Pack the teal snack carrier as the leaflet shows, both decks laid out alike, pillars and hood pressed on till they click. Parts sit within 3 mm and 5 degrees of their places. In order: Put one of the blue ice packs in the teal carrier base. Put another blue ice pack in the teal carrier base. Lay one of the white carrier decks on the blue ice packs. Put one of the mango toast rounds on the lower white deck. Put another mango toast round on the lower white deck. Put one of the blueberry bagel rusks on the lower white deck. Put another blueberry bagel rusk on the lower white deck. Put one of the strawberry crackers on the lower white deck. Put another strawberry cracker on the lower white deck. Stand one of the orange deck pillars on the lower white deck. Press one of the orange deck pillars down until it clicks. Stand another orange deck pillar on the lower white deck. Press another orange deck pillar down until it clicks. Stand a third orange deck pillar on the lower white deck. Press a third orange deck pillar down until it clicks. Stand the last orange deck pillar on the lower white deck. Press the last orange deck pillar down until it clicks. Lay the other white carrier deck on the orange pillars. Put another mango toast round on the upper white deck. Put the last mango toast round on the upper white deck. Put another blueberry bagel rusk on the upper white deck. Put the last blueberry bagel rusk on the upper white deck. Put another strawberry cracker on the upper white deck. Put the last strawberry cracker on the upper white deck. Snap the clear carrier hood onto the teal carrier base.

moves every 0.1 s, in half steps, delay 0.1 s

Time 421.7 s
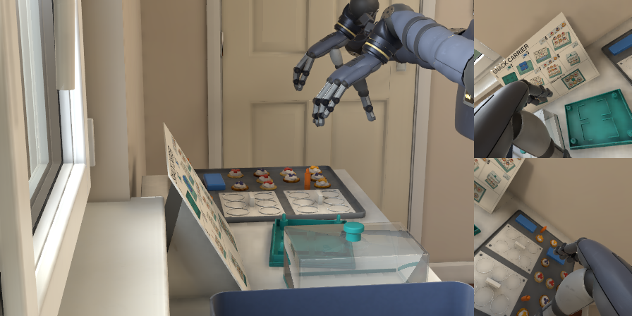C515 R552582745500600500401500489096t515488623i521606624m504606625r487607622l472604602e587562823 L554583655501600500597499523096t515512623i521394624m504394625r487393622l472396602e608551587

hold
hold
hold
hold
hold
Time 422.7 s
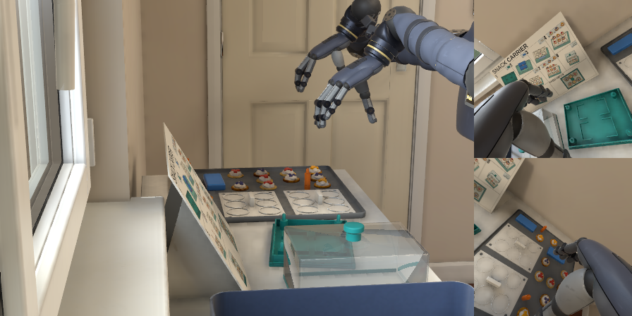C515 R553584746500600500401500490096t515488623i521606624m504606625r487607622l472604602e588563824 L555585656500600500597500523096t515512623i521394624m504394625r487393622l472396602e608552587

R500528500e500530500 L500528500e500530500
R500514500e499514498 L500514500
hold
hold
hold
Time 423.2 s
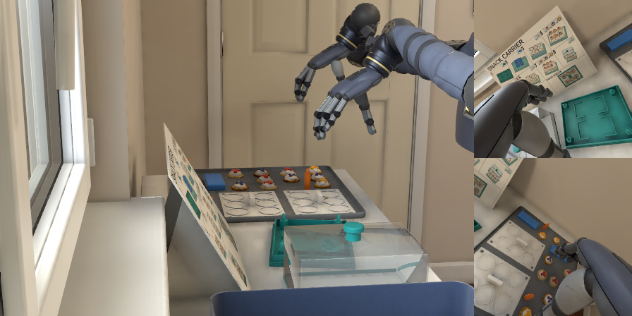C515 R553589746500600500401500490096t515488623i521606624m504606625r487607622l472604602e588570823 L555590656500600500597500523096t515512623i521394624m504394625r487393622l472396602e608558587

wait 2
Rr500499500
Ri501500500m501500500r500482501l500495503
Ri502500500r501452490l503467506
Ri502500500m502500500r502438461l507440489
Rr502457449l507443460
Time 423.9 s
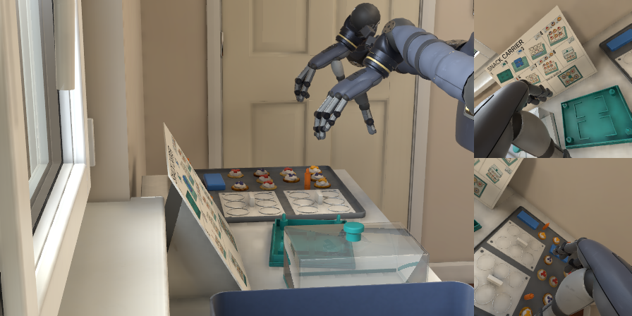C515 R553589746500600500401500490096t515488623i523605624m505606625r488570617l474582609e588570823 L555590656500600500597500523096t515512623i521394624m504394625r487393622l472396602e608558587

Rr501483462l502472455
Rr501498481
Rl500501489
R499500498t500503501i500494501m500497500r500500496l501500496 L500498497
R475512490t500511501i500485501m500488500 L500492476
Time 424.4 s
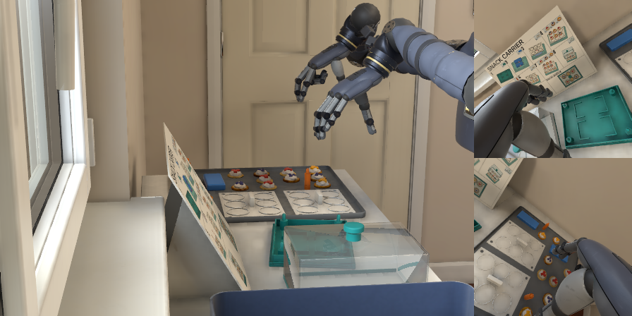C515 R553589746500600500401500490096t515488623i523604625m506606625r490540567l478539561e588570823 L555590656500600500597500523096t515512623i521394624m504394625r487393622l472396602e608558587

R448526479t500512501i501486501m500488500 L499486450
R426538469t500513500i501489500m500488500 L498488425
R412544462t500511500i500496500m500488500 L498494406
R407548459t500506500i500496500m500495500 L499498398
R405548460t500505500i500497500m500495500 L501498397e578508456
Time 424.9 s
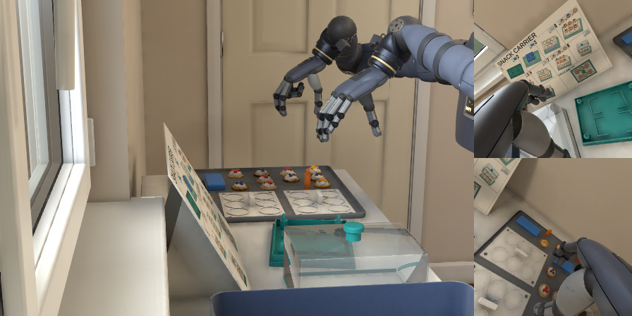C515 R533599737501600500401501489065t515507624i524587626m506587625r490540567l479539560e578576814 L555588635500600500597500523096t515512623i521394624m504394625r487393622l472396602e623561576

R406546462t500508500i500496500r500501499l500500499 L500498399
R406546462t500502500i500499500 L499498401
R404548462t500509500i500495500m500495500r500500499 L499500401
R404548462t500497500i500500499m500499500r500500501e466516445 L499502401
R405548460t500497500i500501500m500501500e466512439 L499500416
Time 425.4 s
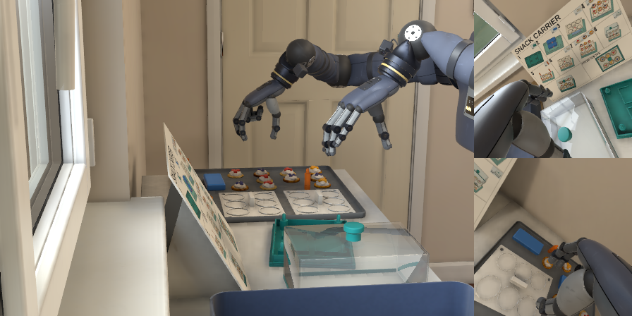C515 R509611727501600500401501489054t515514624i524582626m506583625r490540566l478539559e569581802 L555588610500600500597500523096t515512623i521394624m504394625r487393622l472396602e639564569

R405546460e468512435 L500498439
R406550462 L501500467
R406552465 L501502489
R413562467r500500499
R426572469
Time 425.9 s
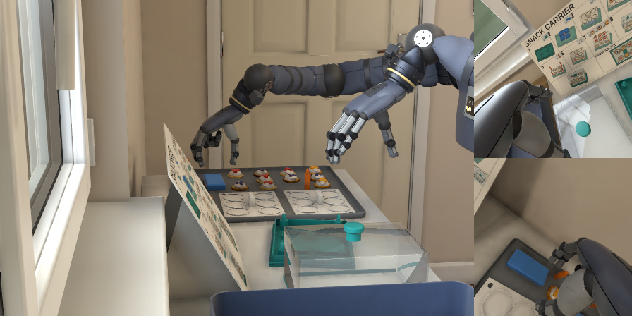C515 R484624716501600500401501489060t515509624i524585626m506585625r490540567l478539559e561585783 L555588598500600500597500523096t515512623i521394624m504394625r487393622l472396602e647565567

R449570478
R472562489
R490538498 L501498502
R497512500
hold
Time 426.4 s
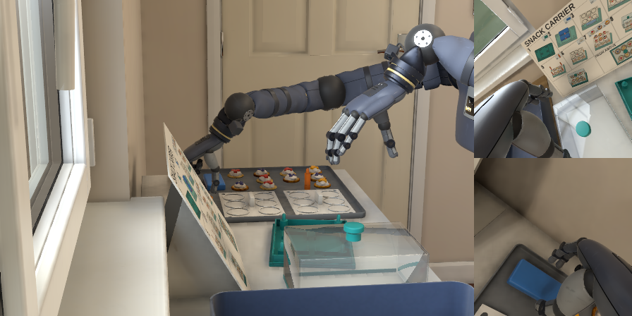C515 R474639712500600500401500489060t515509624i524585626m506585625r490540566l478539559e559591769 L555588599500600500597500523096t515512623i521394624m504394625r487393622l472396602e647565567

R500500500
R500504500
R501524502
R501546502502500499500
R500544500
R500530500t500503500i500497500m500497500
